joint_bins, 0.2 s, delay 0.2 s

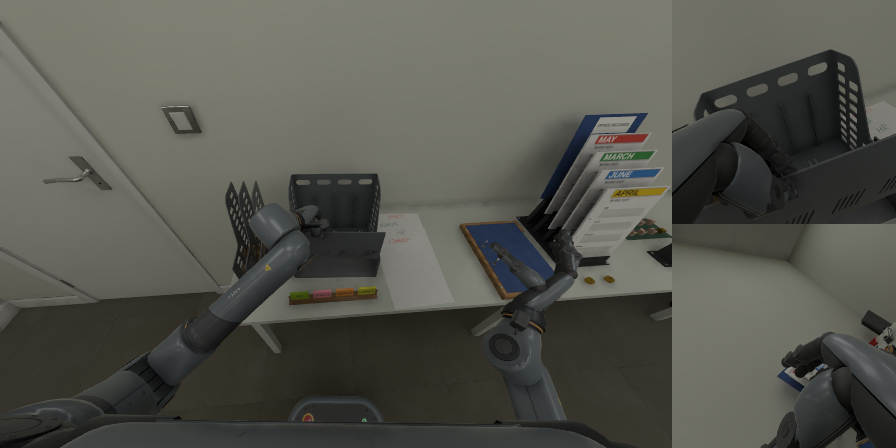R joints -42 13 8 125 -115 -33 -148, 413 -393 373, 99 3 15, -1 -95 30, 96, tips 17 -13 122, 29 106 123, 6 107 125, -18 107 121. L joints 15 26 -36 123 10 -75 61, 535 42 253, 8 -37 -93, -100 -6 -6, 0, tips 17 -39 123, 24 -52 125, 6 -52 124, -14 -43 56. Torso joints 749. Base. Head 1 48. Camera 130 0 742, 67 1 -74, 1 -100 0

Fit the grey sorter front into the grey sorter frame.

128 128 128 128 128 128 128 255 128 128 128 128 128 128 128 128 128 128 128 128 128 128 128 128 127 129 128 0 128 128 128 128 128 128 128 128 128 128 128 128 128 128 128 128 128 128
